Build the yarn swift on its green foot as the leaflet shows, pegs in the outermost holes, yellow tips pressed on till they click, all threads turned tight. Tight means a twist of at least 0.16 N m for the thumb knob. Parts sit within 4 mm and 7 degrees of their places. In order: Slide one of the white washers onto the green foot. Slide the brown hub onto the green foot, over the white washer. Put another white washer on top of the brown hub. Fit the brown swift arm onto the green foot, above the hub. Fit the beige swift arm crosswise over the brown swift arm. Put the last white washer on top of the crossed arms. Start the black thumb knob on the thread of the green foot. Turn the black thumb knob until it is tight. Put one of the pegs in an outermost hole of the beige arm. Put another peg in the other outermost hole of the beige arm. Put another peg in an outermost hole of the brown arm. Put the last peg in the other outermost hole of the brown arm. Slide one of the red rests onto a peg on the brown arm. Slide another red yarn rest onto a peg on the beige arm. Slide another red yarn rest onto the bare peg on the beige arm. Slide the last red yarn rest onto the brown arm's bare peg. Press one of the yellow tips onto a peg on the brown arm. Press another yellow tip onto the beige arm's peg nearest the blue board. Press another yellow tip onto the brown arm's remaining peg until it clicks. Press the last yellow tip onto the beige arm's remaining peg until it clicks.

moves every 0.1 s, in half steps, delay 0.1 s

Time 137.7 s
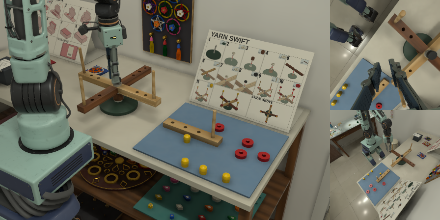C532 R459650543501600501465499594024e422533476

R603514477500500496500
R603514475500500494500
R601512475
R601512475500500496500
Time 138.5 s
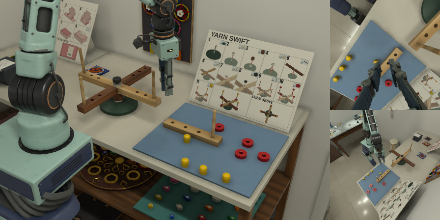C532 R504655532505600502465499594024e432538497

R601514477
R601516475502500496500
R599518476
R595520476
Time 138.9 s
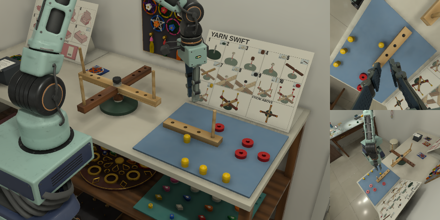C532 R525659528507600503465500594024e445545506

R575522483500500496500
R551522489
R524512494
hold
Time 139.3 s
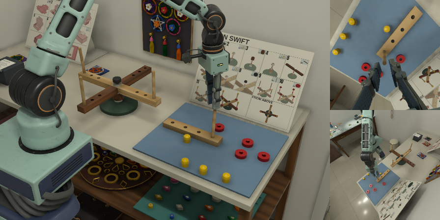C532 R540663524508600503465500594024e457552510

hold
hold
R502522502
R502544504
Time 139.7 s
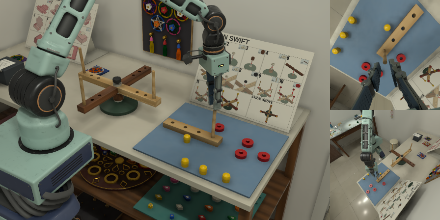C532 R540664524508600503465500594024e458552510

R502550502
R500540500
R500522500
hold
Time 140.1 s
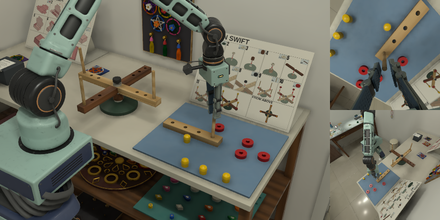C532 R540673525508600503465500594024e461556512

R500500500
R498500500502500500476
hold
hold
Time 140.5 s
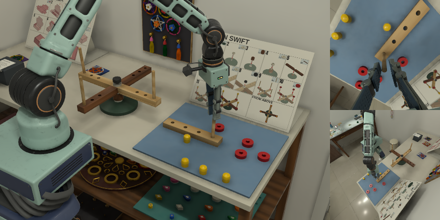C532 R540674525508600504465500594021e462556512

hold
hold
hold
hold
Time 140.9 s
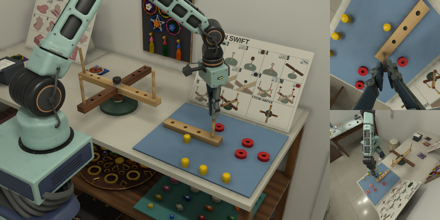C532 R540674525508600504465499594011e462556512

hold
R500476500
R498452504
R482440529
R464444560
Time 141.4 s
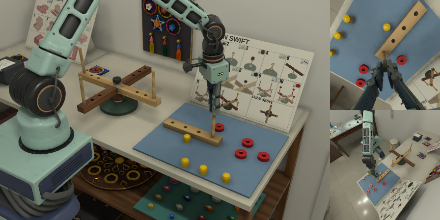C532 R540669525509600504465499594011e460554510

R453456579
R448470588e454492527
R446478590
R446482590
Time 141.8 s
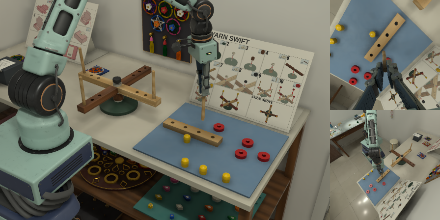C532 R531659540509600503465500594011e450550513

R446484590
R446486592
R444486592
R444486590
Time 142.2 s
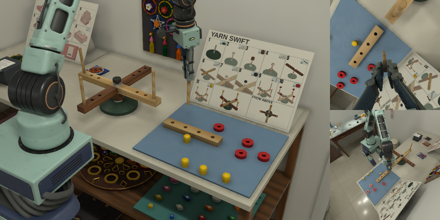C532 R519655560509600503465500594011e442551519

R444486590
R446488592
R446486592
R444486592
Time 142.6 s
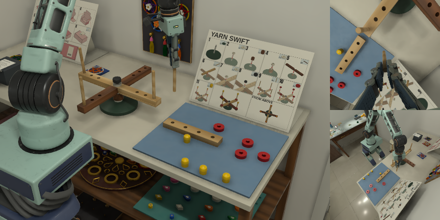C532 R507652579509600503465500594011e437553525

R446486590
R446486588
R446486590e483536539
R444488590e485542543
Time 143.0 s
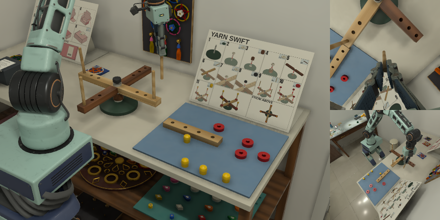C532 R495649598509600503465501594011e433559532

R446492590
R448496588
R460506567
R473514544
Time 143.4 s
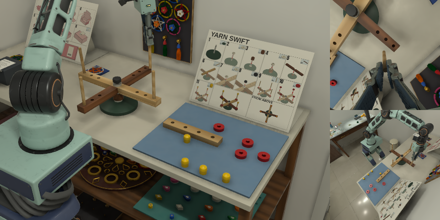C532 R483647618509600502465501594010e431569542

R489512519
hold
hold
hold
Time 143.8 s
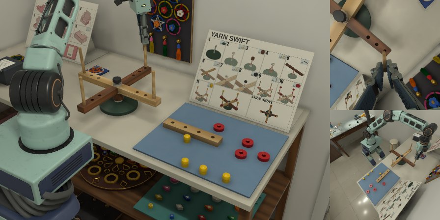C532 R479649623509600503465500594010e431574545

R500500500
R498502502
R498504504
R496506504
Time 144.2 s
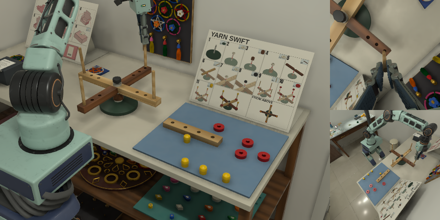C532 R479649624508600503465500594010e431574545

R496506504
R498506502
R500508502
R500510500
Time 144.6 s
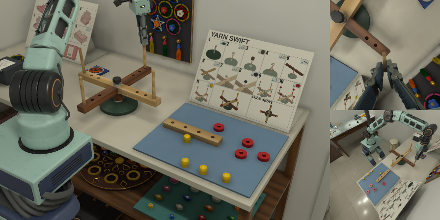C532 R479650624509600503465500594010e431575545

R500510500
R500508502
R502508502498500502500
R502508504
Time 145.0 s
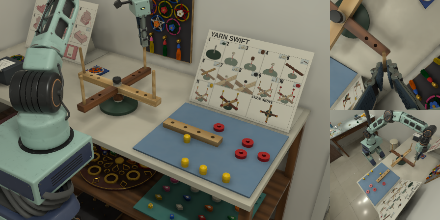C532 R479652624508600503465500594010e431575546

R504508504498500502500
R502508504498498502500
R502510504498500502500
R502508504498500502500
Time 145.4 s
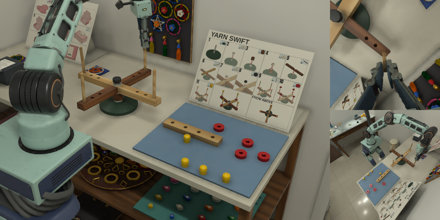C532 R479654625506600501465501594010e433578547

R504508504498500502500
R504512502498500500500
R502512502498500500500
R500514502
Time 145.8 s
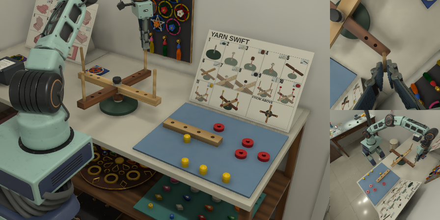C532 R480656626505600499465503594010e435582549

R500518502
R500518502
R500518502
R500518502
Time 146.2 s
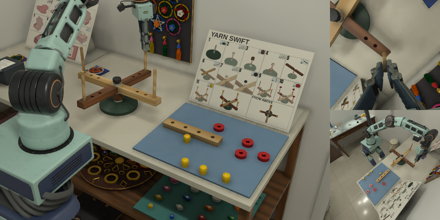C532 R480658626505600499465503594010e436583549

R500518502
R498518500
R498518500498500502500
R498518500
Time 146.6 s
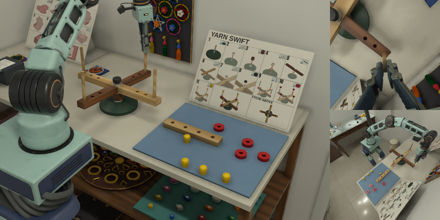C532 R480659626505600499465503594010e436584549

R500520500
R498524500
R498526500
R498526500
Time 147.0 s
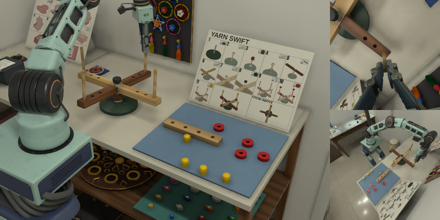C532 R480660626505600498465503594010e436585550

hold
hold
R496504496502500500500
R494484494506500498500
R493478492506500496500
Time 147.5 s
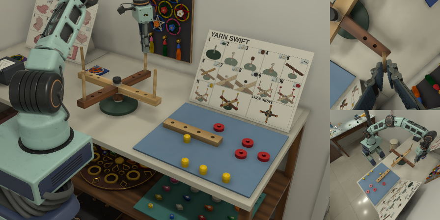C532 R480659626506600500465502594010e435583549

R493480492504500496500
R498486494502500498500
R498492498
R500498498500500500500
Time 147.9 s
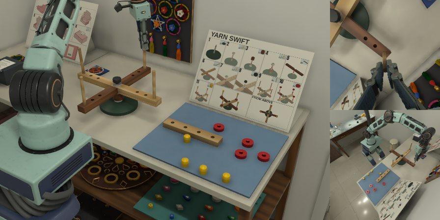C532 R479656624508600503465500594010e431576546

R500500500500500500513
hold
R500500500500500500500
hold
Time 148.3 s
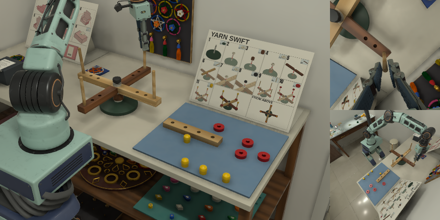C532 R479656624508600503465500594023e431576546

hold
hold
R500474500
R504450494500500500528
R526454468
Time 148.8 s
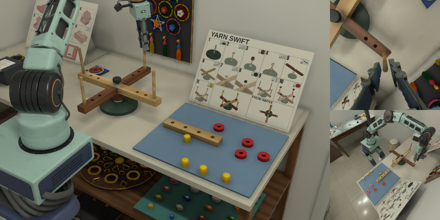C532 R479654624508600503465500594024e431575546

R552480440
R567508423e512462471
R569528419498500502500e516472475
R569540419498500502500e525480478
